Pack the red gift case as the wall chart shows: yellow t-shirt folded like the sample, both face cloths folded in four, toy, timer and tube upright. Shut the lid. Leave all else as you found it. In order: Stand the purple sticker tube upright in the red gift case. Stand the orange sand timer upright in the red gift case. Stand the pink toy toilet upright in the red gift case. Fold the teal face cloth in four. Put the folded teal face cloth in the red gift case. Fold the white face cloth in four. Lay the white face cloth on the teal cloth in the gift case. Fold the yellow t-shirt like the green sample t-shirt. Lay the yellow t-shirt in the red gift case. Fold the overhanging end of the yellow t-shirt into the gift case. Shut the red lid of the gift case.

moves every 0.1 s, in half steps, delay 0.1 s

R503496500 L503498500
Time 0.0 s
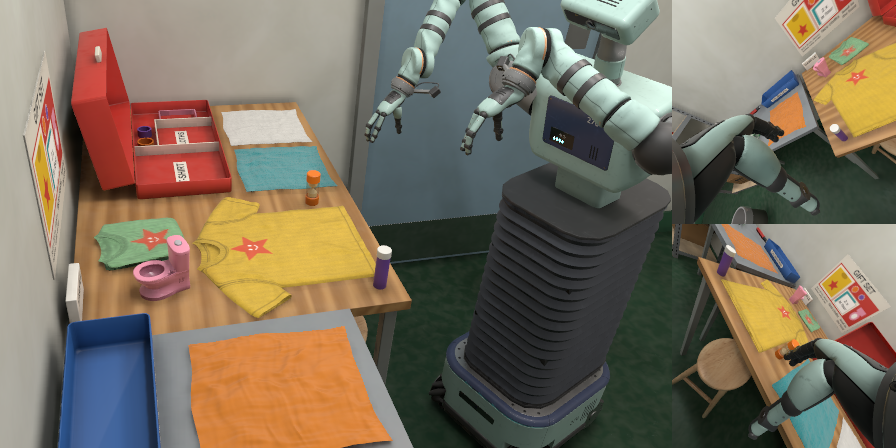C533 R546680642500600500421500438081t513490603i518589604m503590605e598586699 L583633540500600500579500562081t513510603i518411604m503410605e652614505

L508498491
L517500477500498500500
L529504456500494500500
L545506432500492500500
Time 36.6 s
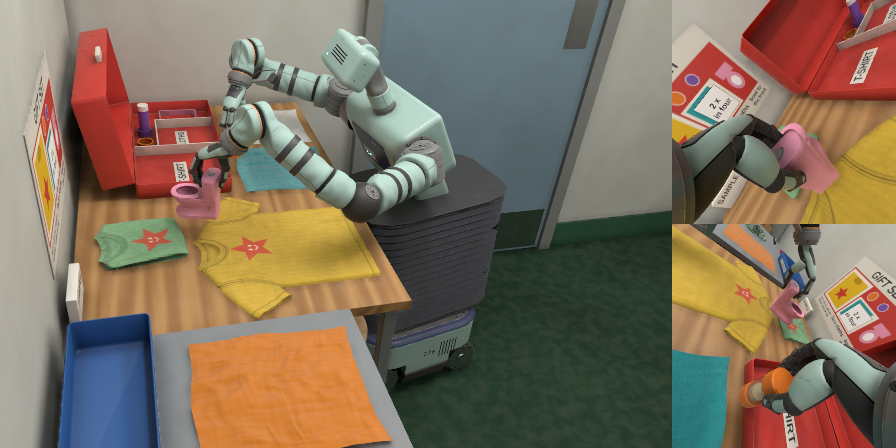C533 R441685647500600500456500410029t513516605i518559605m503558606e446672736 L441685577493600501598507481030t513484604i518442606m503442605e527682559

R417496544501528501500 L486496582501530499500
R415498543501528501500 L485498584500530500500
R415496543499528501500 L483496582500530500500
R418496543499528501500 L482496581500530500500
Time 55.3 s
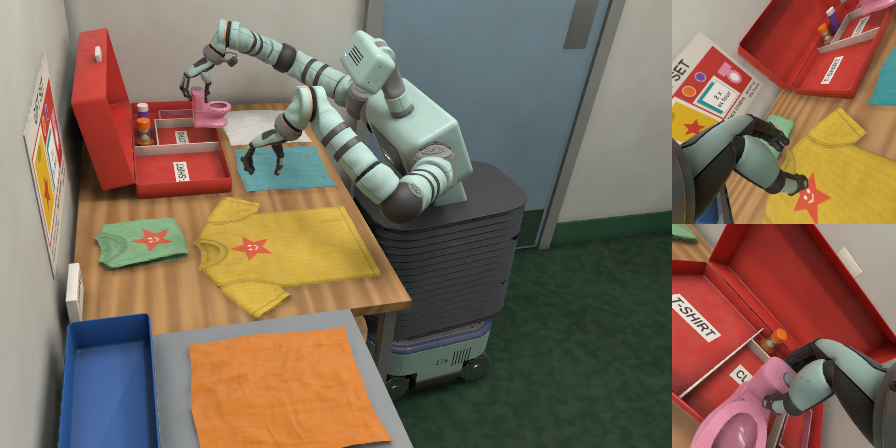C533 R412685695500600500404500471030t512516605i517558605m503559605e472672758 L472678579500600500600500493045t513489605i518432605m504431605e549673545

hold
hold
hold
R493496510
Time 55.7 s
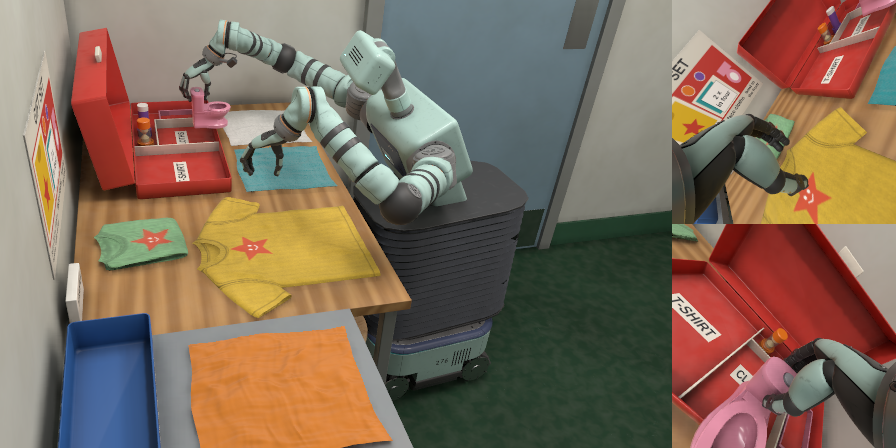C533 R412685695500600500404500471030t512516605i517558605m503559605e472672758 L472679579500600500600500493045t513489605i518432605m504431605e549673545

R479496521
R462498538
R448498550
R442496555
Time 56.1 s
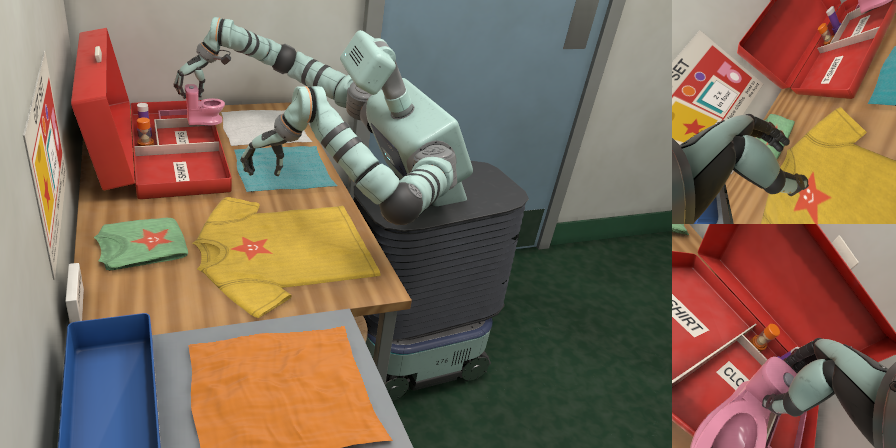C533 R403685702501600500404501471030t512516605i517558605m503559605e471674758 L472679579500600500600500493045t513489605i518432605m504431605e549673545

R444496557
R447498557
R449498554500502503500
R451498553
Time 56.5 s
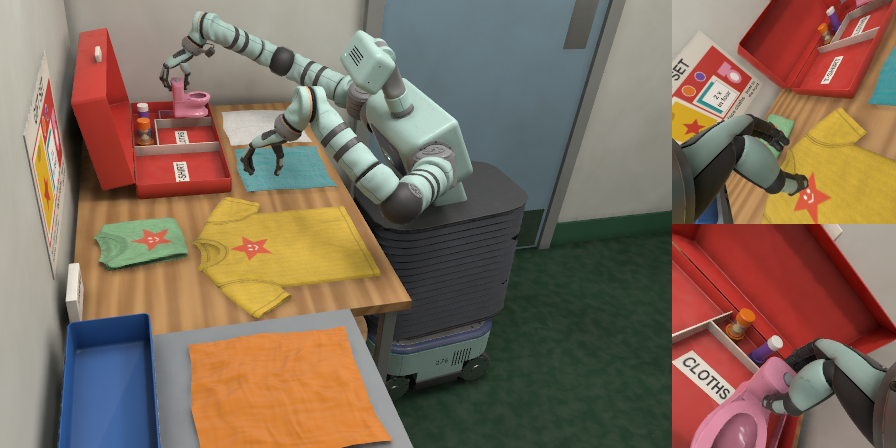C533 R391686715500600500404500472030t512516605i517558605m503559605e470675755 L472678579500600500600500493045t513489605i518432605m504431605e549673545

R452500551
R459506547
R466510540 L503498500
R482514524
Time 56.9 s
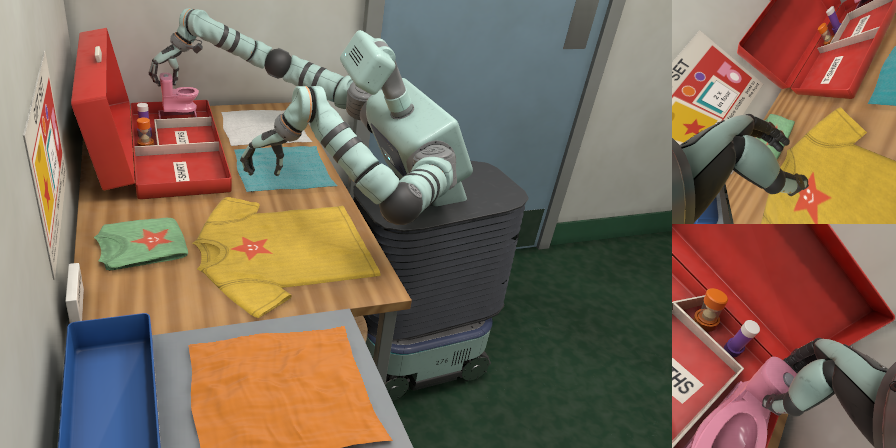C533 R381688725500600500404500472030t512516605i517558605m503559605e467674750 L472679579500600500600500493045t513489605i518432605m504431605e549673545

R496516510
R503514503
R504512499
hold
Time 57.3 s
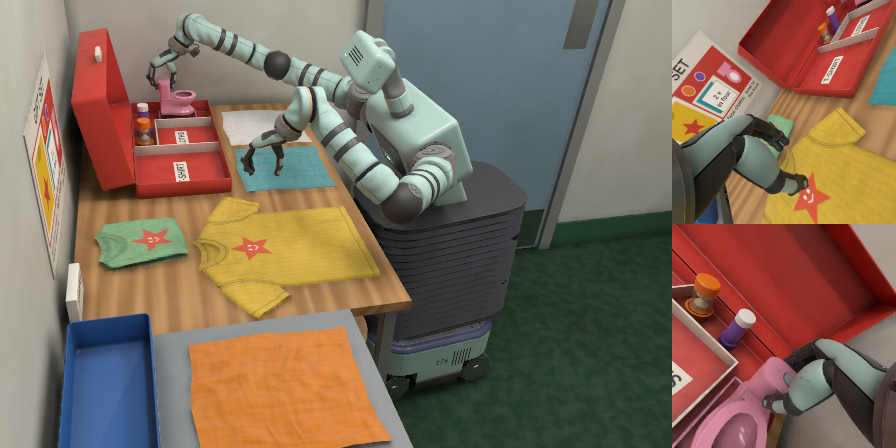C533 R380692726500600500404500472030t512516605i517558605m503559605e467677751 L472679579500600500600500493045t513489605i518432605m504431605e549673545

R503498500
hold
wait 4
R506496497
hold
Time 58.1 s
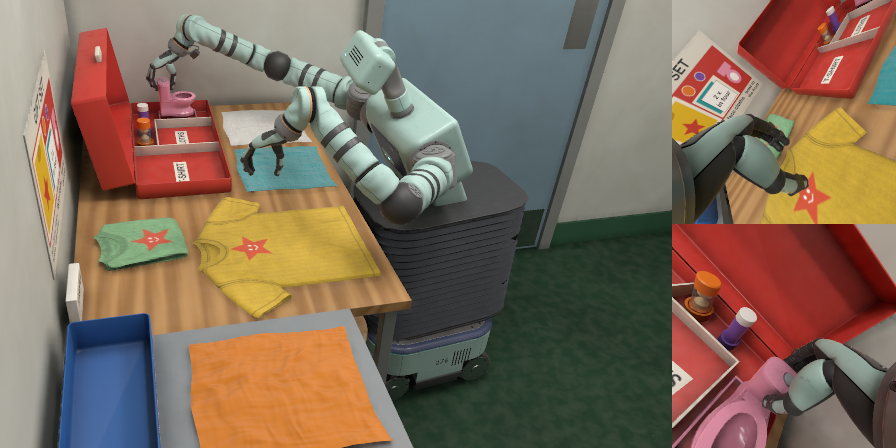C533 R379692726500600500404500472030t512516605i517558605m503559605e467677751 L472679579500600500600500493045t513489605i518432605m504431605e549673545

hold
R504496501
hold
hold
R504500501
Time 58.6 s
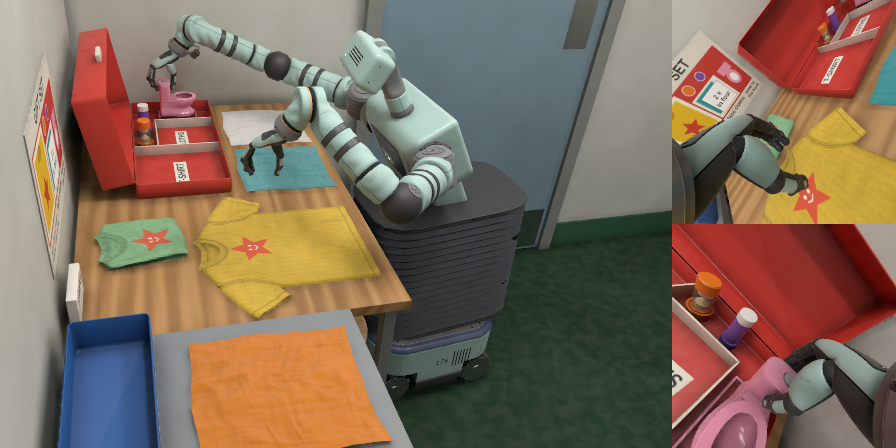C533 R380692726500600500404500472030t512516605i517558605m503559605e467677751 L472679579500600500600500493045t513489605i518432605m504431605e549673545

R504504501
R503508500
R503510500
R504510501
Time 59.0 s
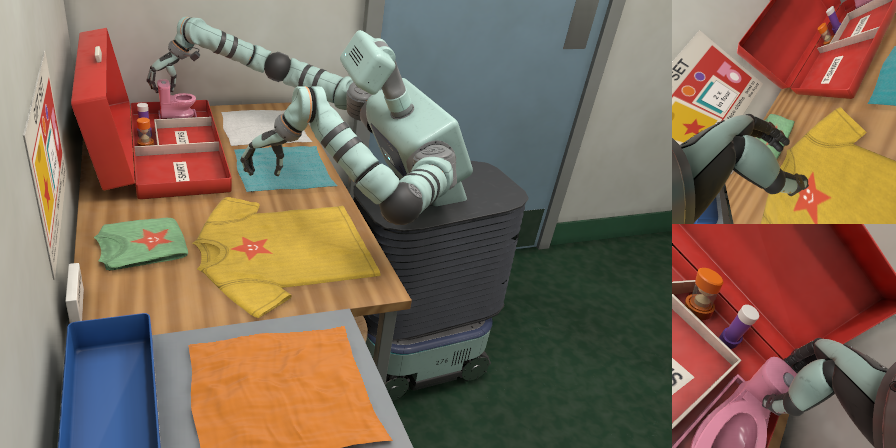C533 R379695726500600500404500472030t512516605i517558605m503559605e468678752 L472679579500600500600500493045t513489605i518432605m504431605e549673545

R506512500
R504512499
R503508500
R503504500
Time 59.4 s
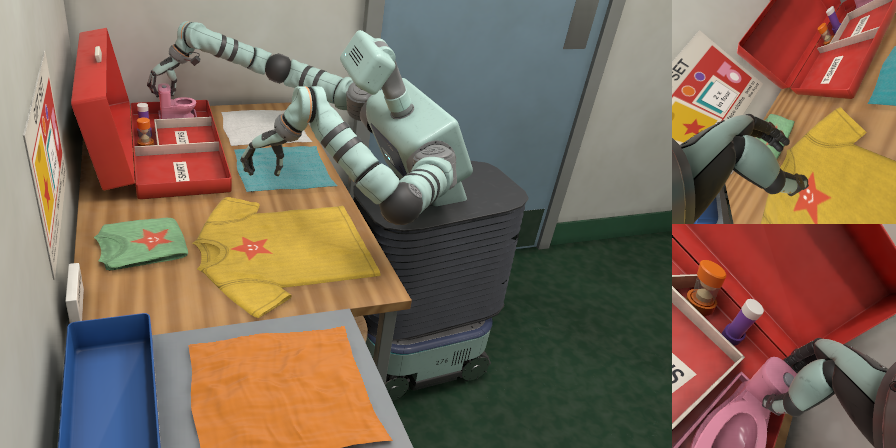C533 R380698727500600500404500472030t512516605i517558605m503559605e468680754 L472679579500600500600500493045t513489605i518432605m504431605e549673545

R504500499
hold
hold
Rt501514497i500491498m501496499
Rt500505500i500497500m500499500
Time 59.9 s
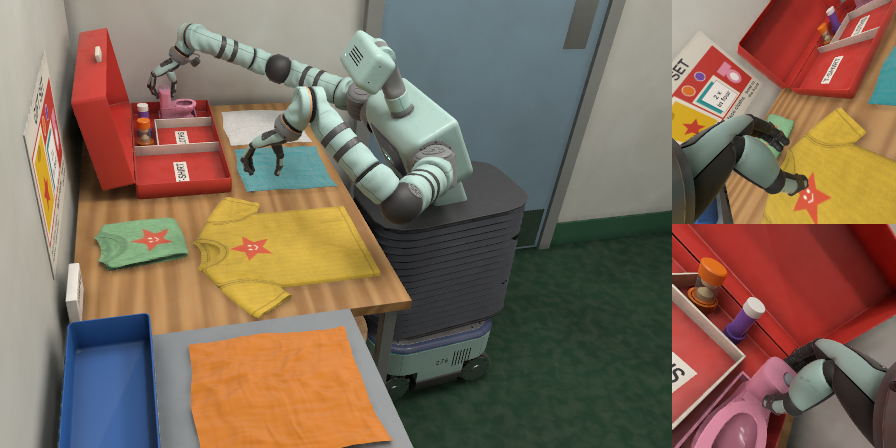C533 R380698726500600500404500472030t512516605i518558605m503559605e468680754 L472679579500600500600500493045t513489605i518432605m504431605e549673545

Rt500499500i500501500m500501500
Rt500499500i500501500
Rt500498500i500502500m500502500
Rt500498500i500502500m500502500
Rt500495500i500507500m500506500
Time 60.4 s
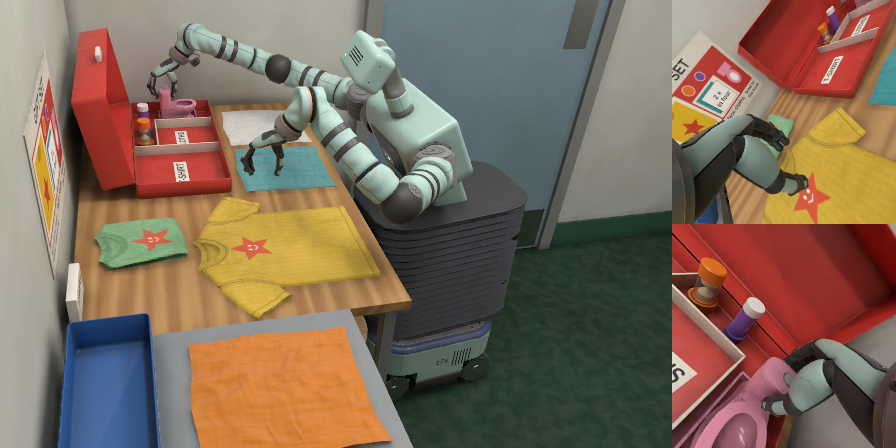C533 R380698726500600500404500472035t512513605i518560606m503561605e468680754 L472679579500600500600500493045t513489605i518432605m504431605e549673545

Rt500491500i500512500m500511500
Rt500493500m500510500
hold
hold
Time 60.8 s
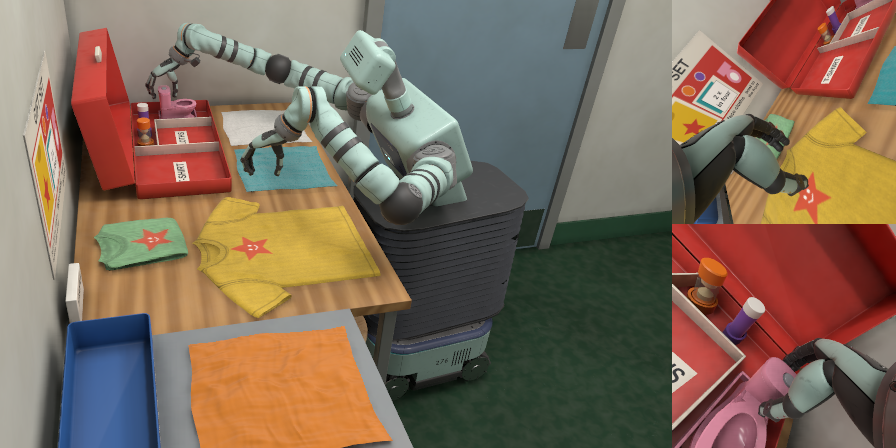C533 R380698726500600500404500472053t512506605i518571606m503571605e468680754 L472679579500600500600500493045t513489605i518432605m504431605e549673545

hold
hold
hold
R503490500i500501500m500501500
R503480500
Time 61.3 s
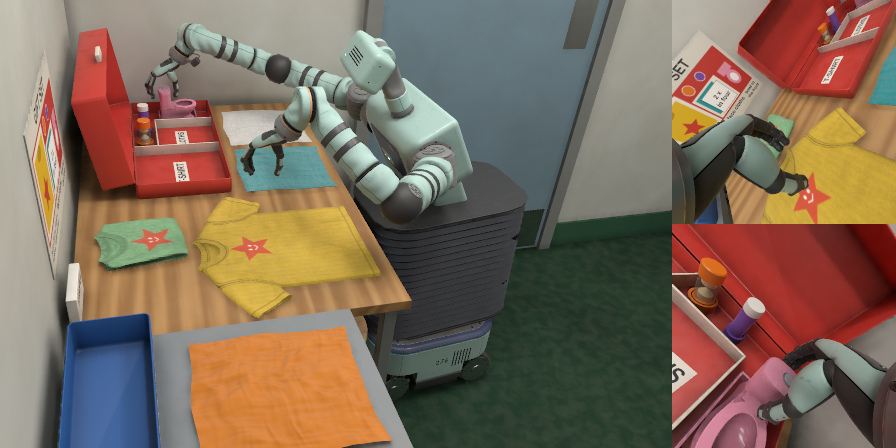C533 R380698726500600500404500472055t512505605i518573606m503573605e468680754 L472679579500600500600500493045t513489605i518432605m504431605e549673545

R506466500
R506456500t501499500i500501500m500502500
R503456500
R504462499t501500500m501500500
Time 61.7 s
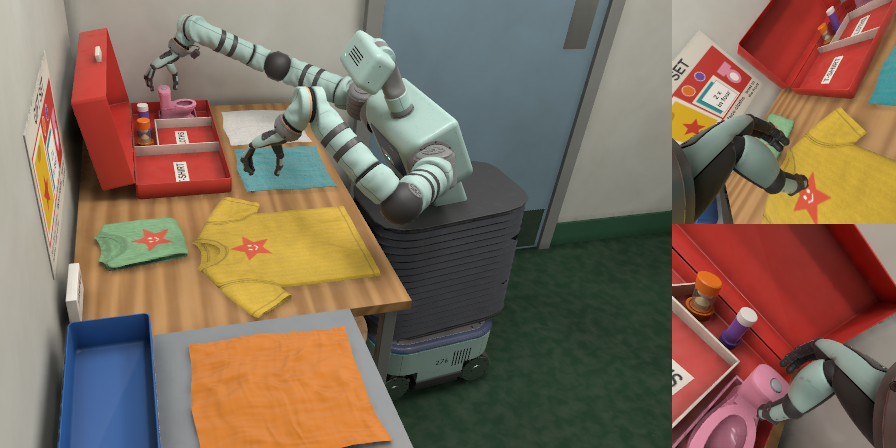C533 R380690727500600500404500472057t513505605i518574606m503574605e467676750 L472679579500600500600500493045t513489605i518432605m504431605e549673545

R511470486t500503500i500499500m500498500
R520478472t500500499i500500499m500498500
R534482449t500501500m500499500
R548484429t500507500i500496500m500497500e504500507
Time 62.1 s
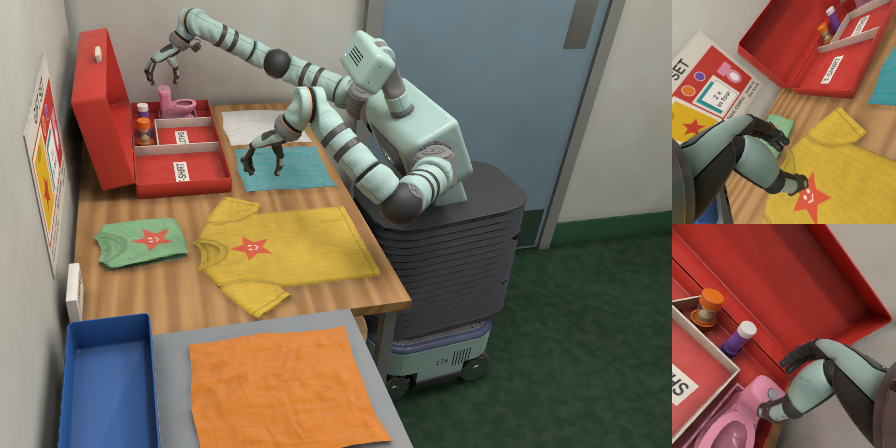C533 R383685720499600500404500472055t513506604i518573605m503573605e467675750 L472679579500600500600500493045t513489605i518432605m504431605e549673545

R558486416t500502500i500498500m500499500e500494503
R562488412t500506500i500495501m500498500
R559494418t500499500i500499500
R556494426t499500500i500498500m500498500
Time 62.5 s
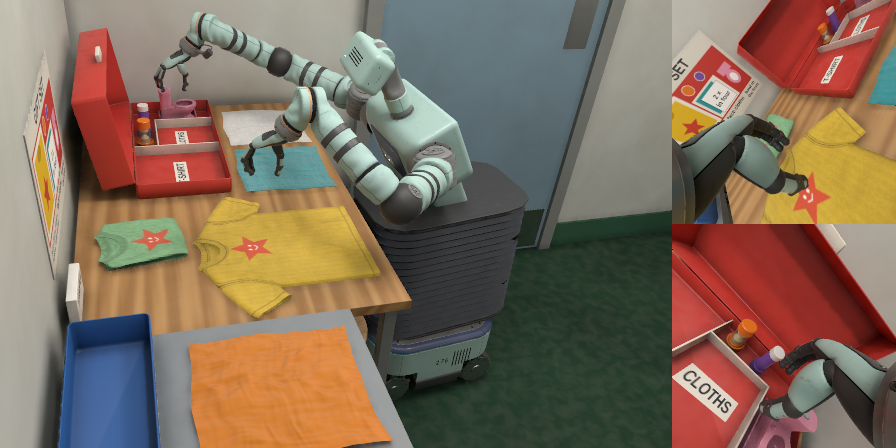C533 R395684701499600501404499472047t513510605i518569606m503571605e468674752 L472679579500600500600500493045t513489605i518432605m504431605e549674545

R559494435t500503500i500498500
R560496439t500501500i500499500m500497500
R562500443t500504500i500497500m500498500
R565500446t500501500i500499500m500498500
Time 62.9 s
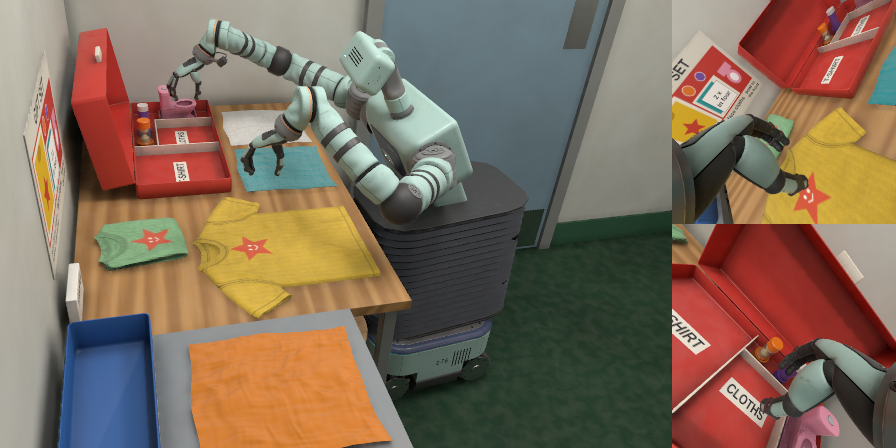C533 R408684687499600500404499472044t513511605i518568605m503568605e468672751 L472679579500600500600500493045t513489605i518432605m504431605e549674545

R566500447t500503500i500498500
R569500450t500500499m500498500
R570502454t500504500i500497500
R566504459t500499500i500499500m500499500
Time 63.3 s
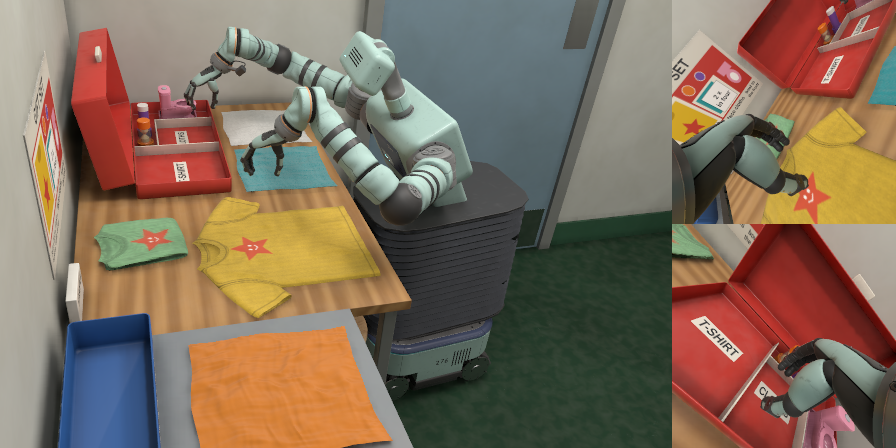C533 R423685676499600500404499472040t513514604i518566606m503567605e468670749 L472679579500600500600500493045t513489605i518432605m504431605e549674545

R549504470t500499500m500499500
R532502481
R517500491
hold
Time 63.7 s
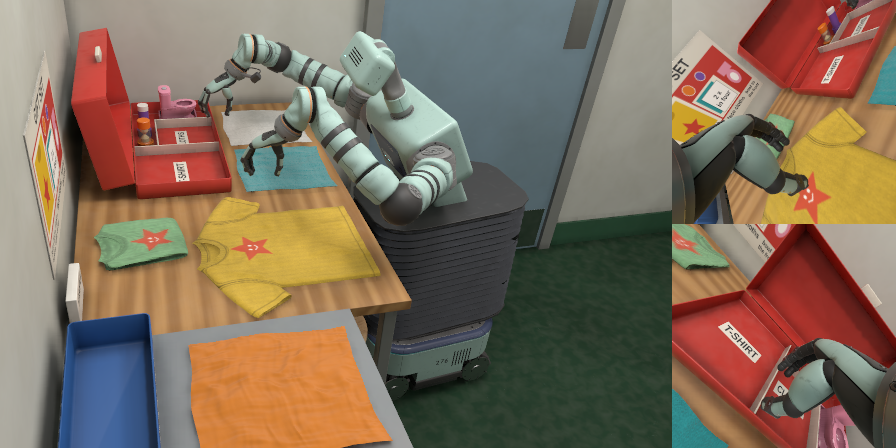C533 R431686671499600500404499472040t513513604i518565606m503566605e467668747 L472679579500600500600500493045t513489605i518432605m504431605e549674545

hold
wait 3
R500496503
hold
hold
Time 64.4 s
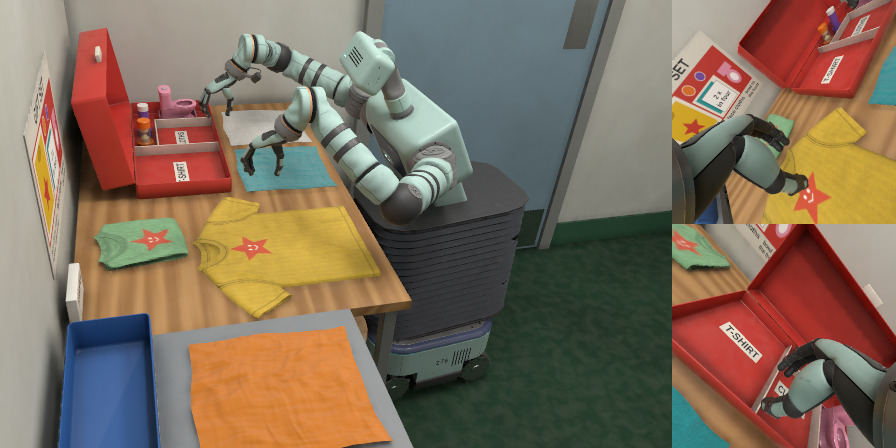C533 R430686671500600500404500472040t513513604i518565606m503566605e467668747 L472679579500600500600500493045t513489605i518432605m504431605e549674545

hold
R501498501 L501498501
R501500501e500502497 Le499500501
R501500501e501498499 L501500501e501496501
Re504492499 Le504492504
Re504492499 Le504492504
